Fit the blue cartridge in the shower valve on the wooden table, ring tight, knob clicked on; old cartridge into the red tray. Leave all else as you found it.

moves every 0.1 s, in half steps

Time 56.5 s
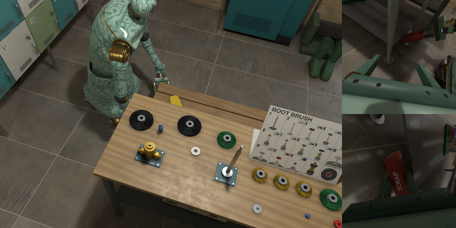C555 R489960535569571483569429483034e439851531 L509938611514558419402500483100e465851687

B512500500
B507500500
hold
hold
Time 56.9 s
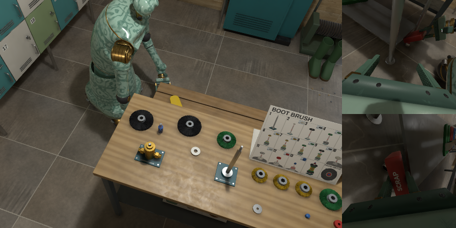C555 R492960535569571483569429483034e442851530 L511938610514558419402500483100e469851686

hold
R500500500
R508506498501500503500
R517512497
R518514498501500506500
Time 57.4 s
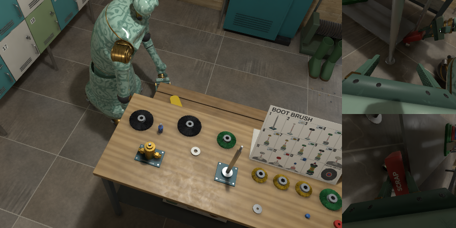C555 R494962534568572483569430482034e445852532 L511938610514558419402500483100e469851686

R517514497502500508500
R516514498503500509500
R513512499503500509500
R508510498502500511500
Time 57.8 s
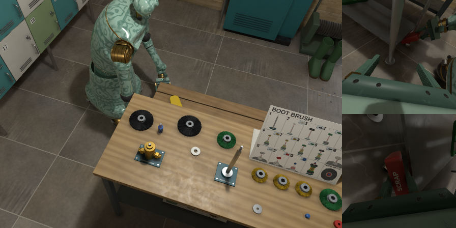C555 R497965533563576485574435481034e449852534 L511938610514558419402500483100e469851686

R503512499502500511500
R500512500503500509500
R496510502502500508500
R486508503502500508500
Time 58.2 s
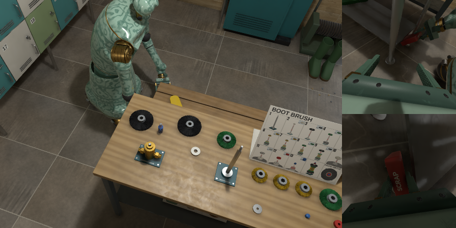C555 R497967533557581486579441480034e452852535 L511938610514558419402500483100e469851686

R477504506
R471502507501500503500
R470500506
R470500509502500501500
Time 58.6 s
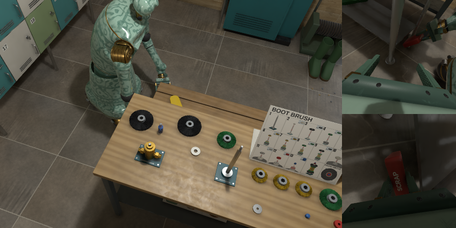C555 R492968535554583486580444480034e449852534 L511938610514558419402500483100e469851686

R468500508
R468500508
R468500508499500502500
R468500508501500503500
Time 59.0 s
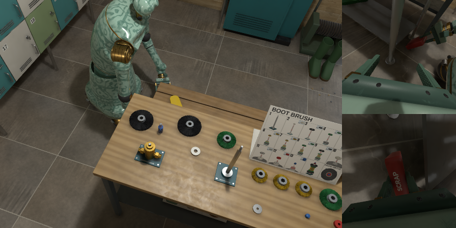C555 R485969536554583487581444480034e444852533 L511938610514558419402500483100e469851686

R472500506
R482500505
hold
R500500500
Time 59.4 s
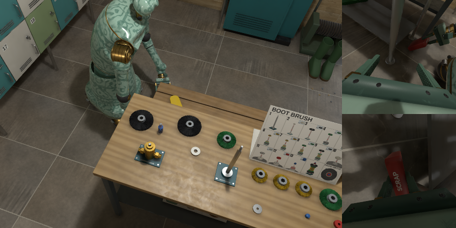C555 R481969538553584487581445479034e442852533 L511938610514558419402500483100e469851686

hold
hold
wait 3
R502498501
hold
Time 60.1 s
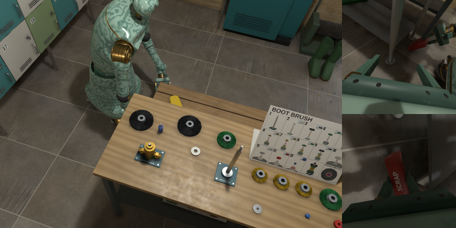C555 R481969537553584487581446479034e443852533 L511938610514558419402500483100e469851686

hold
hold
B496500500
B485500500
B470500500
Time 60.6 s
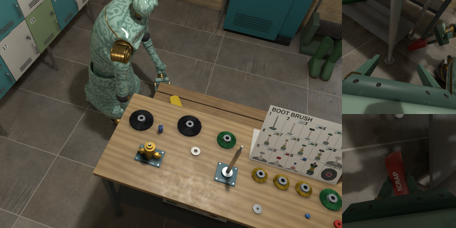C555 R478969538553584487581446479034e440852533 L509938611514558419402499483100e466851687

B457500500
B448500500
B444500500
B446500500
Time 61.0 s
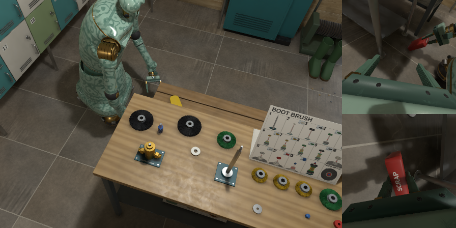C555 R458969542553584487581446479034e419852538 L488938615514558419402500483100e445851691

B454500499
B467500499
B483500500
hold
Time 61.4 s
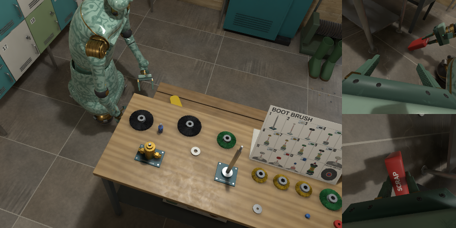C555 R444969545553584487581445479034e405852541 L474937618514557419402500483100e431851694

hold
hold
hold
hold
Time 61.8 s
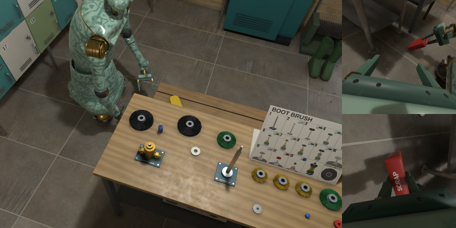C555 R444969545553584487581446479034e405852541 L474938618514558419402500483100e431851694

R509490497
R518478495
R515460496
R508442496501504498500
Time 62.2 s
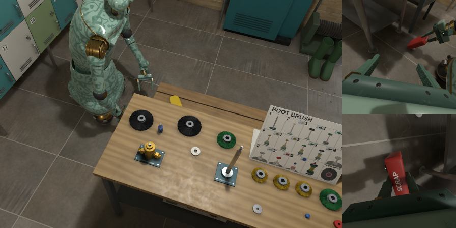C555 R446965545552584487582446479034e403850533 L474938618514558419401500483100e431851694

R501440491508522503500
R496448488516544508500
R491464484523560513500
R489478483526568515500
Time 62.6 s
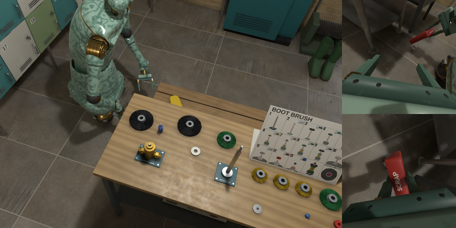C555 R445954543542589482574455451034e396845522 L474938618514557419401500483100e431851694

R488486485528570516500
R486490488527572518500
R486492488525570517500
R488494489523564515500
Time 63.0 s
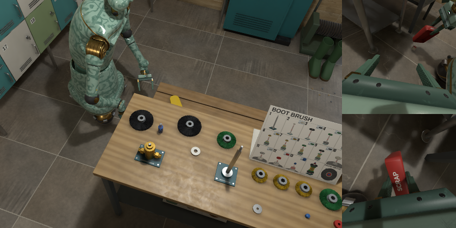C555 R442952540521596483541476412034e394844520 L474938618514558419401500483100e431851694

R489494491520554513500
R493494493517546511500
R492496494515544510500
R492496497515542510500
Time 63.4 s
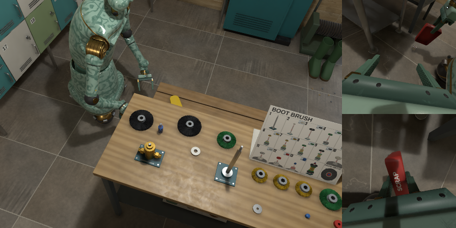C555 R440951538508599491506490401034e394843518 L474938618514558419401500483100e431851694

R493496496517542511500
R494494494516540508500
R495496497508526506500
R498498499
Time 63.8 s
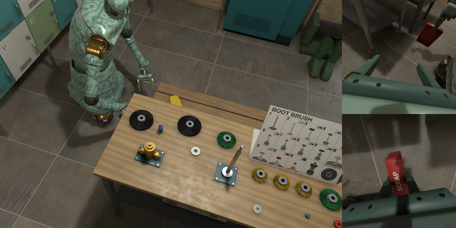C555 R438951538500600500479500402034e394842517 L474938618514558419401500483100e431851694

R500500500500500500500
hold
hold
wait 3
R497498501
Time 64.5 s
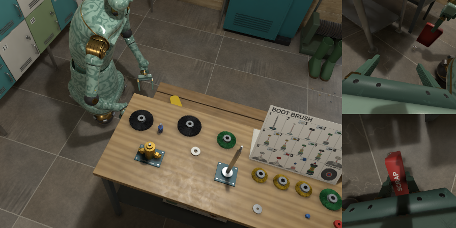C555 R439951538500600500479500402034e394842517 L474938618514558419401500483100e431851694

hold
hold
hold
L509456511498500499510
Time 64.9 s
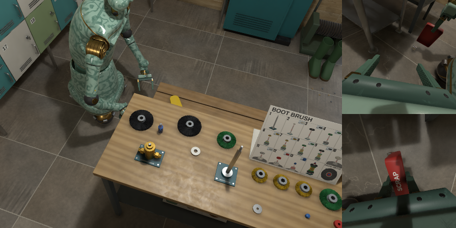C555 R438951538500600500479500402034e394842517 L474937618514557419402500483100e431851694

L517410521498502499500
L518390524496502499500
R501498503 L517390521496502499500
R498498521 L517390521496502499500
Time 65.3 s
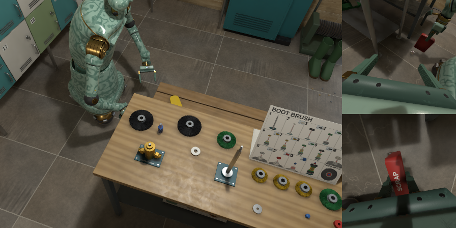C555 R438951538500600500479500402034e394842517 L478917623514556418401500484110e436842714

R496500543 L517388521494504498500
R493500553 L518390519493504500500
R495500554 L523390515
R496500553 L534392499494502498500
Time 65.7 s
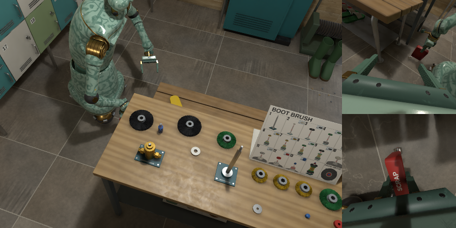C555 R437951549500600500479500402034e393844522 L482891628512553416401500485110e443830729

R496500553 L545400479494504498500
R495498554 L556418458493504500500
R493500553e492512538 L566434441
R495500552e492512538 L571450429496502499500
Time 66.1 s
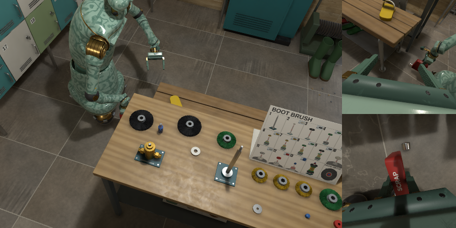C555 R436951560500600500480500402034e392847529 L493877620510550414401499488110e452829727

R496500550 L571458425494502498500
R496500531 L570464424494502498500
L572462423496502499500
R500498500 L572462423497502498500
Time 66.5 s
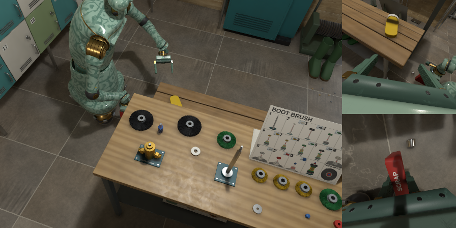C555 R435952566500600500480500402034e392849534 L511867601509547412401499490110e465835712

L566466429497502498500
L542478456
hold
hold
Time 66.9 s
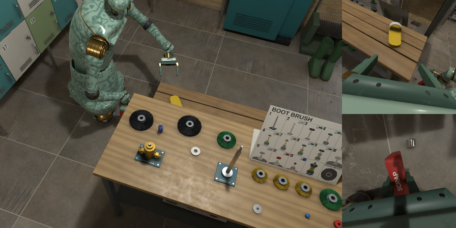C555 R436951566500600500480500402034e392849534 L518864593508546411400500491110e473835702

L499500502
hold
B502495500
B507486500
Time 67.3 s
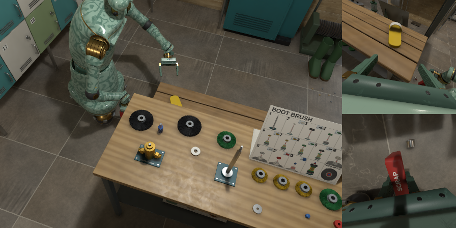C555 R436951565500600500480500402034e392849533 L518864592509546411400500490110e473835701

B511476500
B515468500
B518462501
B520458501
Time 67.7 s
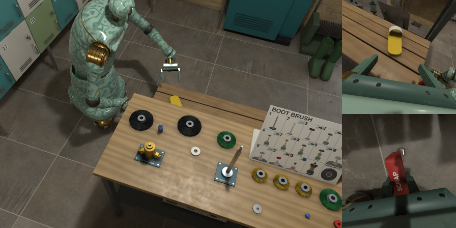C555 R439951552500600500480500402034e395849519 L522864579509546411400500490110e476835687

B520457500
B519459500
B517463500
B514470500
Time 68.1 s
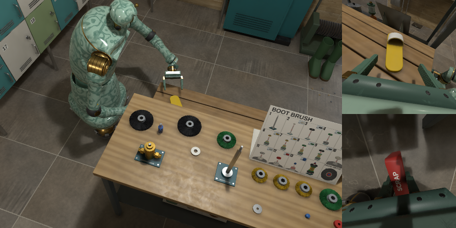C555 R444951531500600500480500402034e400849500 L526864558509546412400500490110e480835669

B510478500
B506488500
hold
hold
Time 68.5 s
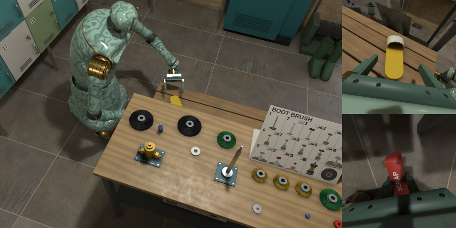C555 R445951527500600500480500402034e401849494 L528864554509546412400500490110e482835662

hold
hold
hold
L502516489500496500482
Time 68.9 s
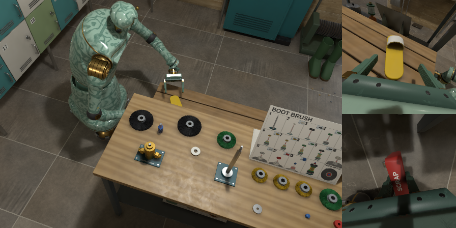C555 R445951527500600500480500402034e401849494 L528864554509546412401500490110e482835662

L507534478500490500500
L509540472500488500500
L509540475500486500500
L509540475500486500500
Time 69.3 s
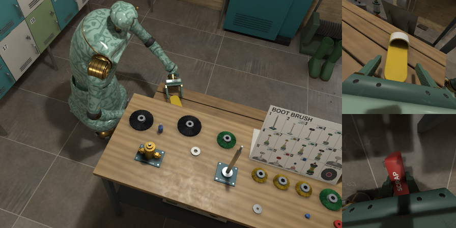C555 R445951527500600500480500402034e401849494 L530873548517546413402500481092e480839656

L509538475500488500500
L506528484
L501516496
L499510502
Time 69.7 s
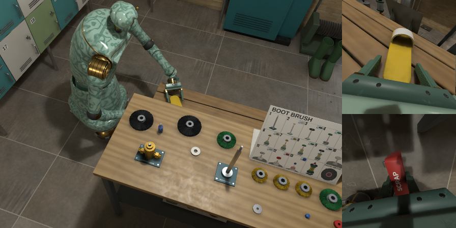C555 R445951527500600500480500402034e401849494 L531878545520546413403500477092e478842651

L499510502
L500506500
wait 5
L498498499
hold
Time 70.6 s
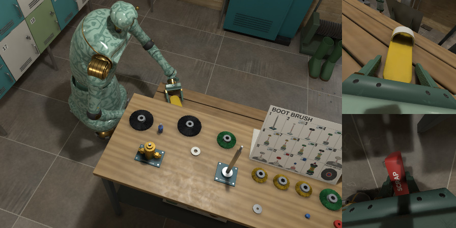C555 R445951527500600500480500402034e401849494 L531880545520546413403500477092e478842651

hold
L500498500
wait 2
L500500500
L500500500498500499460
L500500500498500499460
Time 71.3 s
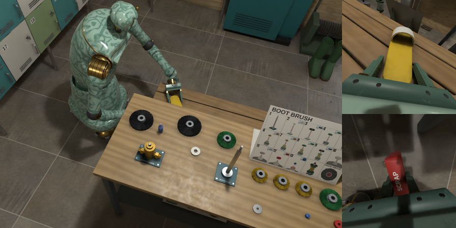C555 R445951527500600500480500402034e401849494 L531880545520545413403500477072e478842650

L498500499500498500460
L498500499500500500490
L500498500500500500460
hold
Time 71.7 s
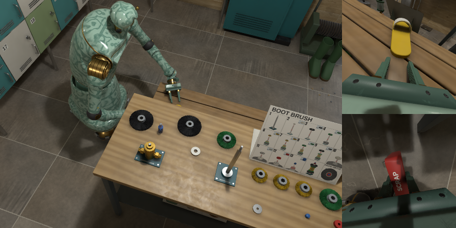C555 R445951527500600500480500402034e401849494 L531880545521545413403500477031e477842650

hold
hold
hold
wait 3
L497496501500500500540
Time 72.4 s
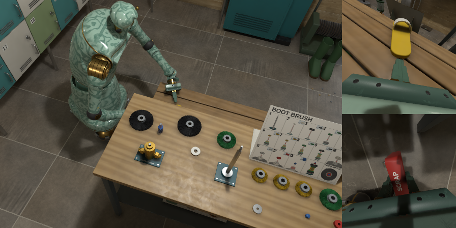C555 R445951527500600500480500402034e401849494 L531880545521545413403500477000e477842650

L497492501500500500540
L500492500500500500540
L502496497500500500540
L504498479500498500539
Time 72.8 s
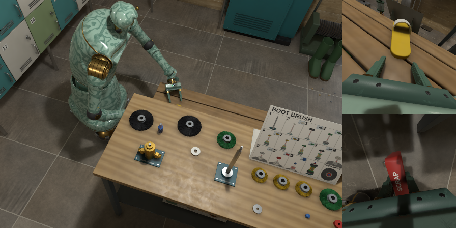C555 R445951527500600500480500402034e401849494 L531879545521545413403500477081e478842650

L507500461503496499500
L510500452503494499500
L510498452502494501500
L512498453503496499500
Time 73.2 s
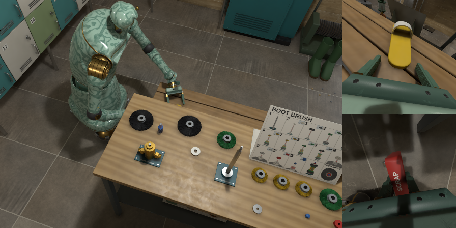C555 R445951527500600500480500402034e401849494 L533879535523546414404500473095e478843641

L512500453503496499500
L509500453503494499500
L508500455502494501500
L507504468502496501500
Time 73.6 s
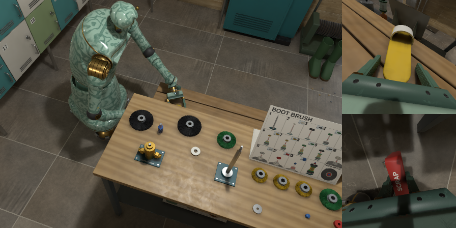C555 R445951527500600500480500402034e401849494 L535879526526548416404500471095e479843630

L504512483
L502514494
L501512498
L500510500
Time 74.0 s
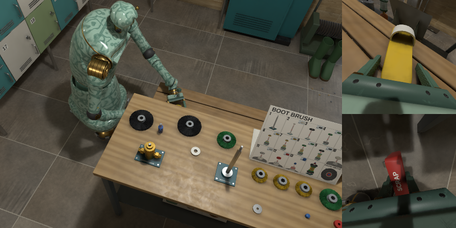C555 R445951527500600500480500402034e401849494 L536881523527548416405500469094e480842627

hold
hold
L497506501503500499486
L498504499
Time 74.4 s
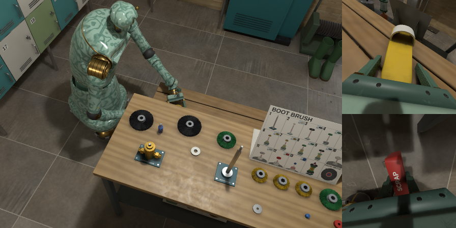C555 R445951527500600500480500402034e401849494 L536881523527548416405500470081e479843627

L502500501
L502498501502498501494
hold
L500498500500500500497
